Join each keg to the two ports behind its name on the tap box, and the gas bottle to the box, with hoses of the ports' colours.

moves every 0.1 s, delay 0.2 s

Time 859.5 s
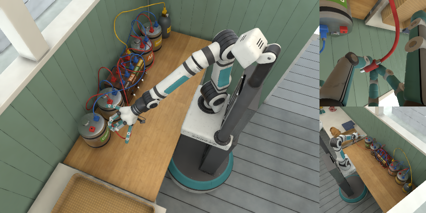C559 R438757378421554472466423445012t500486645i601467639m507512644r494512645l390464630e568667423

R478480518474518507500
R483487515468519503500
R488492510465518500500
R492496507464517499500
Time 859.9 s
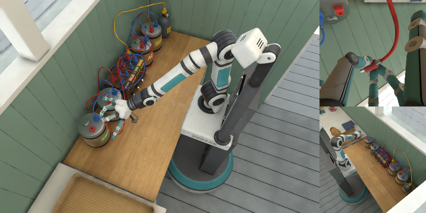C559 R428748385410537478468408476012t500486645i601467639m507512644r494512645l390464630e566667423

R494498506463515498500
R495499506462514498500
R495499506462513498500
R495501506462512498500
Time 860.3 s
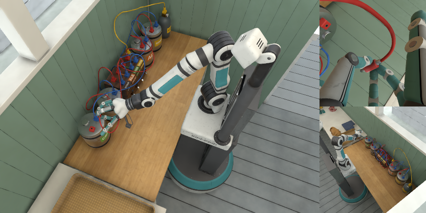C559 R424746388406528482467412533012t500486645i601467639m507512644r494512645l390464630e562667422

R495502506462511498500
R495503505462511499500
R495504505461510499500
R495505505461509499500
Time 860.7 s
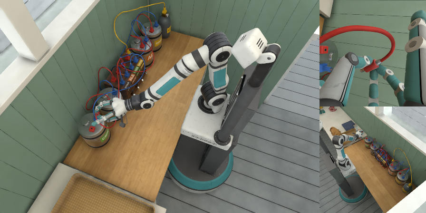C559 R421747390403520486477451584012t500486645i601467639m507512644r494512645l390464630e557668421

R493512505463507500500
R486527502472505501500
R478543500482503500500
R473554498491502500500
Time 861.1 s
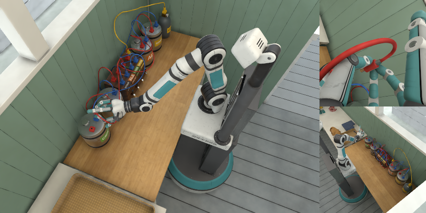C559 R417753392402513487487498599012t500486645i601467639m507512644r494512645l390464630e547671418

R473555497
R478548497
R483537498
R488527499
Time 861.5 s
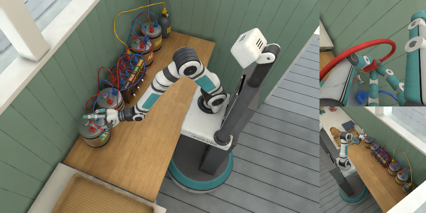C559 R407773391402512488489506599012t500486645i601467639m507512644r494512645l390464630e527680414

R492519500
R497509500
hold
hold
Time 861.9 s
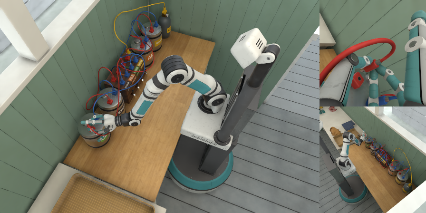C559 R401785390401512488489506599012t500486645i601467639m507512644r494512645l390464630e515689411

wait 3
R501498501
R501497501
hold
hold
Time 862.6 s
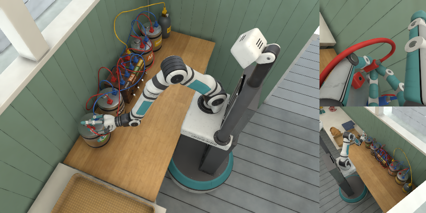C559 R401785390402512488489506599012t500486645i601467639m507512644r494512645l390464630e515689411

hold
R501503507500508500500
R501508513501514500500
R501509509501511500500
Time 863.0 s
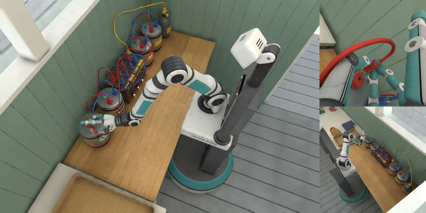C559 R401784391401512489490506599012t500486645i601467639m507512644r494512645l390464630e515689411

R501507504
R502505502
R502505501
R502505500
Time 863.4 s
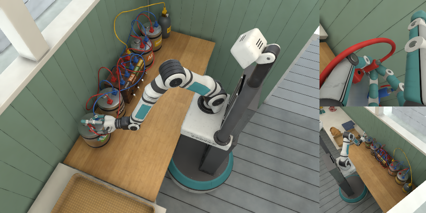C559 R401788394401513502502505600012t500486645i601467639m507512644r494512645l390464630e513692408

R502504500
R501503500
R501503501
hold
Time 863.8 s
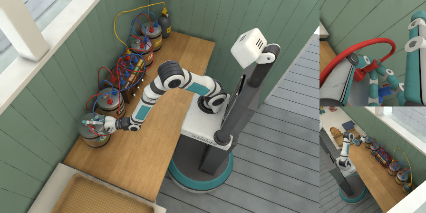C559 R401790394401512502502505600012t500486645i601467639m507512644r494512645l390464630e512693407

hold
R502503501501500500500
R502505500503500501500
R502506500503500501500
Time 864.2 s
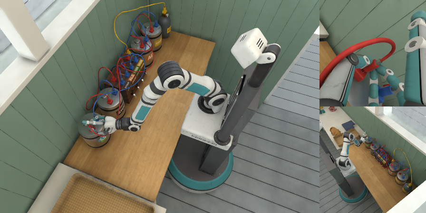C559 R401791394401512502502505600012t500486645i601467639m507512644r494512645l390464630e511694407

R502506500503500500500
hold
R501503501
hold
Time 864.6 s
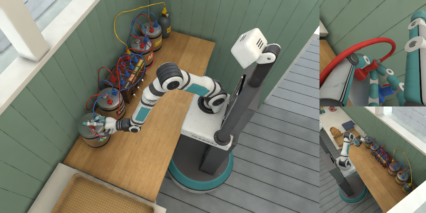C559 R401792394401510502502501600012t500486645i601467639m507512644r495513645l390464630e510695406

hold
hold
hold
Rt500514489m498496495r501494494
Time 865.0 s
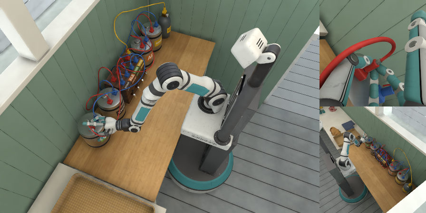C559 R401792394401510502502501600012t500486645i601467639m508512644r495513645l390464630e510695407

Rt500487497m505508500r494508500
Rm505508500
R503501500500500500500t500487496m505508499r492506499
R502498500t500491502m506508499r492507499
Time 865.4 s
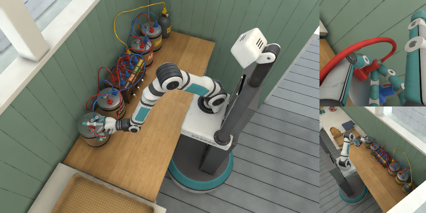C559 R401793394401511502502501600020t500482642i601467639m510516644r494516644l390464630e509696406

Rt500498504m504504501r494504501
Rt500501505m502501502r497502502
hold
Rt500502501m499498501r500498503
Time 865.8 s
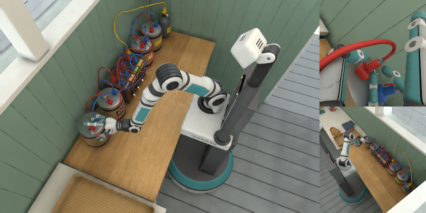C559 R401793394401511502502501600040t500472645i601467639m516524644r485524645l390464630e509696406

Rr500496503
Rr500495502
Rr500495500
Rr499495497
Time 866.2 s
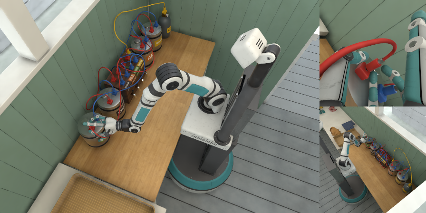C559 R401793394401511502502501600037t500474646i601467639m515522645r486522648l390464630e509696406

R501496501r498497496
R501493501500500499500r495501497
R501491501500498493500r495503497
R501491501500496487500r499504500
R501490502501491481500m500500501r502501501
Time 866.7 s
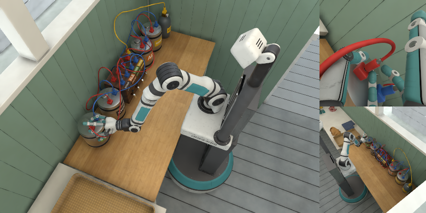C559 R401791394401512502502501600036t500474646i601467639m515522645r483520645l390464630e512693407

R500490502502488476500r503500502
R500489503503489473500
R499490502503491473500r501499501
R499491501504495472500
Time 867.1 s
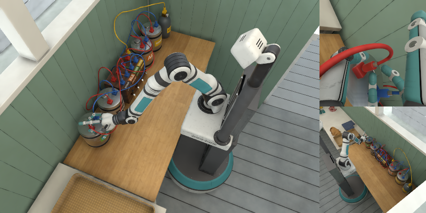C559 R401789394407536491491500600038t500474646i601467639m515522646r484523646l390464630e520685413

R499492502505499472500
R499492500505500472500
R498494500505500471500
R498494500505500471500
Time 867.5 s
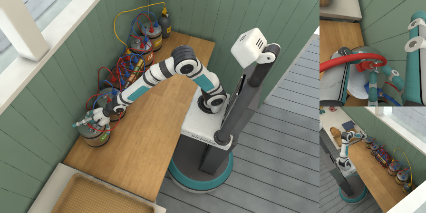C559 R401786395433573488483500599037t500474646i601467639m515522646r484522647l390464630e524681416

R498495500505500471500
R499496500505500472500
R499498500505500474500
R500499500504500481500
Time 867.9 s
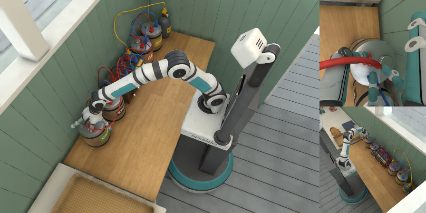C559 R400784394469595494483500599037t500474646i601467639m515522646r485522647l390464630e512691414

R501499500502500491500
hold
hold
hold
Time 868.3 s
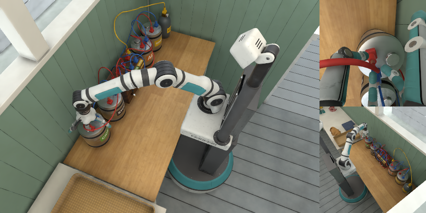C559 R400784394490600499483500599037t500474646i601467639m515522646r485522647l390464630e505699413

R501500500
hold
R501500500
R502500500
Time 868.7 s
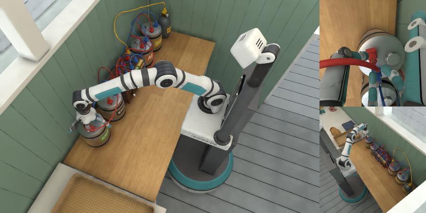C559 R400785394490599499483500599037t500474646i601467639m515522646r485522647l390464630e505699413

hold
hold
hold
Rt500514501i498501501m495492500r506492500l513504510
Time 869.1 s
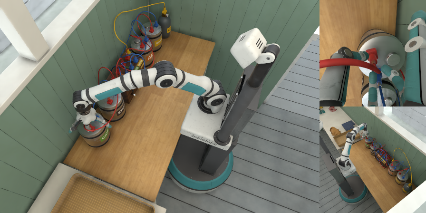C559 R400785394490599499483500599037t500474646i601467639m515522646r485522647l390464630e505699413

Rl520506513
Rt500514500i481506510m495492500r506492500l520507513
Ri478507510m494492500r506492500l521507510
Ri478507510m495493500r505493500l522507508
Ri477508507l522507507
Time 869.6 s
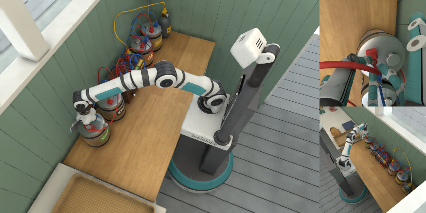C559 R400785394490599499483500599015t500488647i592470645m511514647r490514647l408470642e505699413

Ri477508505m496494499l521507505
Ri477508504m494492497l519506504
Rt500501499i477508501m492491495l518506503
Rt500502498i477507499m491490493l516505502
